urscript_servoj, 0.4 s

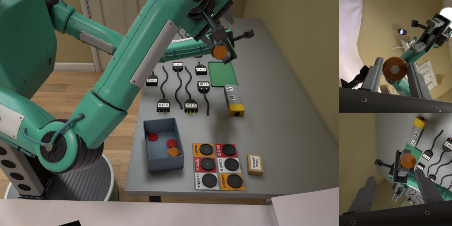R joints 84 25 -41 80 -101 87 104, 733 -98 439, 42 61 -68, -65 -32 -69, 62. L joints 61 -1 -11 49 -63 83 -21, 760 -11 339, -13 -94 31, -58 32 75, 39. Torso joints 574. Camera 670 -718 711, -7 74 -67, 100 10 0
servoj([1.4629, 0.4296, -0.7110, 1.4044, -1.7601, 1.5178, 1.8133]) # right
rq_move(111) # right
servoj([1.0654, -0.0114, -0.2001, 0.8491, -1.1047, 1.4470, -0.3584]) # left
rq_move(165) # left
set_torso([0.574])

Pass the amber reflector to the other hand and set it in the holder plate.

servoj([1.4406, 0.3312, -0.7465, 1.3363, -1.8291, 1.4462, 2.0598]) # right
servoj([1.0966, -0.0770, -0.0773, 0.7179, -0.9647, 1.4511, -0.4469]) # left
rq_move(173) # left
